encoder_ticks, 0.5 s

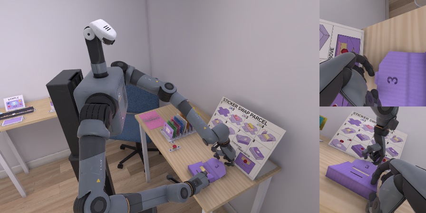R joints -5 54 -41 101 -1 4 56, 486 -181 21, 26 44 -86, 83 36 44, 7, tips 17 30 108, 26 64 108, 6 44 71, -13 41 63. L joints 73 3 -94 43 67 -58 37, 631 -55 30, -25 34 -91, -86 36 37, 17, tips 17 -23 108, 26 -69 109, 6 -44 75, -13 -40 67. Torso joints 727. Base. Camera 300 -827 852, 0 86 -50, 100 -3 -5
1992,2660,1579,3197,2033,2090,2686,7,17,30,108,26,64,108,6,44,71,-13,41,63,2882,2078,981,2539,2816,1389,2474,17,17,-23,108,26,-69,109,6,-44,75,-13,-40,67,727,0,0,2048

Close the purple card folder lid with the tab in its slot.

1997,2657,1572,3189,2034,2089,2685,0,17,35,106,24,60,108,6,44,72,-13,41,64,2872,2120,925,2631,2751,1446,2589,17,18,-23,107,26,-69,109,6,-44,75,-13,-40,67,726,0,0,2048
